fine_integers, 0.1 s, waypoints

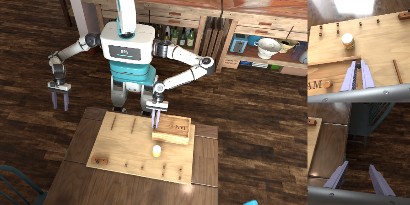R 469 -354 170, 43 -2 -90, -5 -100 0, 64. L 464 254 129, 50 0 -87, 0 -100 0, 14. Base. Camera 1217 353 1325, -61 -9 -79, -17 98 2
46948,-35433,17022,30496,-762,6963,6372,46419,25440,12886,-30321,-13,-8154,1397,0,0,0

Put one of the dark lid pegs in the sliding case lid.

46942,-35448,17047,30506,-728,7053,6372,46345,25454,12921,-30335,-34,-8079,12,-1,1,2
